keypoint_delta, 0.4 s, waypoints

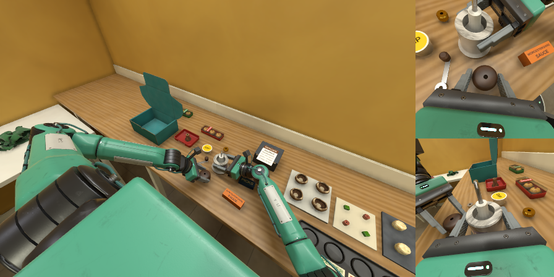R 62 631 480, -79 25 56, 57 0 82, 73. L -14 659 418, 63 76 16, 25 -1 -97, 59. Base. Head 37 44. Camera 689, 0 70 71, 100 0 0

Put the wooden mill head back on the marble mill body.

R500498499505501508496500495 L500491499497501514503500489 B500500500
